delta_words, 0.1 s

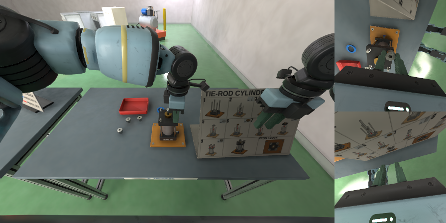R 311 284 224, -1 100 0, 100 1 -7, 26. L 34 326 297, 0 100 0, -11 0 -99, 25. Base. Head 0 45. Camera 503, 0 71 71, 100 0 0

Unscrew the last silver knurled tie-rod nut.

R right 0 L right 0 tipaway 0 open 10 B500500500
